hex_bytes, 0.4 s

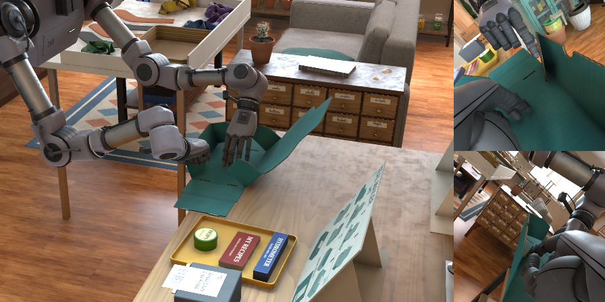R -70 901 1627, 20 95 25, 35 -31 89, 0, tips 33 78 95, 27 112 121, 5 40 64, -11 38 59, -27 36 54. L 43 926 1764, -3 100 -3, 31 4 95, 96, tips 15 12 122, 26 -105 124, 5 -106 126, -16 -106 121, -39 -101 104. Base. Camera 1781, 1 46 89, 100 -2 0

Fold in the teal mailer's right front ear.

8978488468687D16DAFFF8008008007F97E6811800800800800800800800800800800800800800800800155800800800800800800800800800800800800800800800800800800
